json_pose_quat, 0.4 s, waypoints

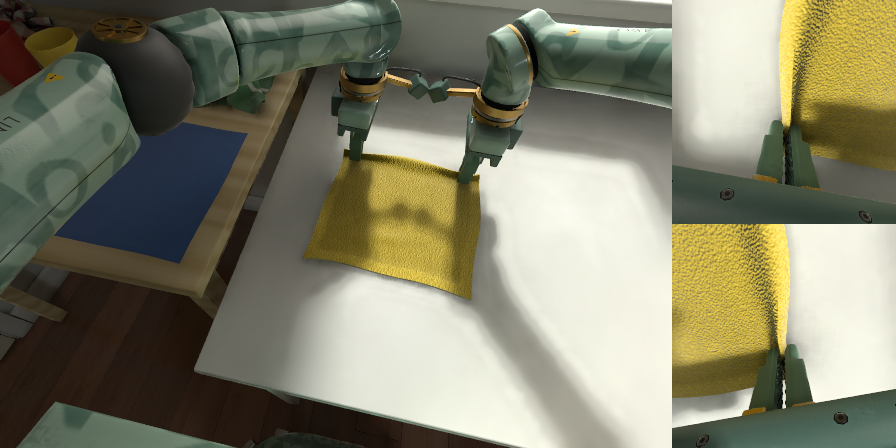R 632 -131 15, -6 0 -100, 100 -7 -6, 5. L 647 65 15, -6 1 -100, -100 7 6, 5. Base. Head 12 57. Camera 214 14 448, 53 11 -84, 20 -98 0
{"right": {"position": [0.632, -0.131, 0.015], "rotation": [0.021, -0.731, -0.682, 0.020], "gripper": 0.005}, "left": {"position": [0.647, 0.065, 0.015], "rotation": [0.019, 0.682, -0.731, -0.027], "gripper": 0.005}, "base": [0.000, 0.000, 0.000], "head": [0.202, 1.001]}

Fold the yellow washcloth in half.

{"right": {"position": [0.627, -0.130, 0.013], "rotation": [0.021, -0.728, -0.685, 0.021]}, "left": {"position": [0.642, 0.065, 0.014], "gripper": 0.006}}
